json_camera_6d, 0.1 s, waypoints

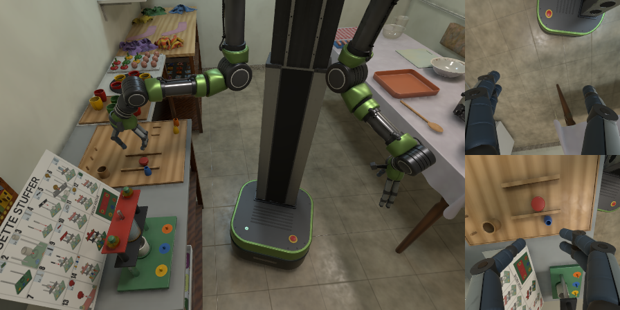R -375 -37 962, 3 72 70, 100 -5 1, 53, tips 0 -36 145, 12 35 147, -12 35 146. L 574 127 973, 2 71 70, 25 -68 69, 126, tips 0 75 145, 12 -74 147, -12 -74 147. Base. Camera 809, -2 -71 -70
{"right": {"position": [-0.375, -0.037, 0.962], "rotation": [-0.043, -0.697, 0.716, 0.999, -0.049, 0.013], "gripper": 0.053, "thumb": [0.000, -0.036, 0.145], "index": [0.012, 0.035, 0.147], "middle": [-0.012, 0.035, 0.146]}, "left": {"position": [0.574, 0.127, 0.973], "rotation": [-0.968, -0.166, 0.191, 0.252, -0.683, 0.686], "gripper": 0.126, "thumb": [0.000, 0.075, 0.145], "index": [0.012, -0.074, 0.147], "middle": [-0.012, -0.074, 0.147]}, "base": [0.000, 0.000, 0.000]}

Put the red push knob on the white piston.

{"right": {"position": [-0.383, -0.042, 1.009], "rotation": [0.001, -0.702, 0.713, 1.000, -0.010, -0.011], "gripper": 0.053, "thumb": [0.000, -0.036, 0.145], "index": [0.012, 0.035, 0.147], "middle": [-0.012, 0.035, 0.146]}, "left": {"position": [0.573, 0.127, 0.973], "rotation": [-0.968, -0.166, 0.191, 0.252, -0.683, 0.685], "gripper": 0.126, "thumb": [0.000, 0.075, 0.145], "index": [0.012, -0.074, 0.147], "middle": [-0.012, -0.074, 0.147]}, "base": [0.000, 0.000, 0.000]}
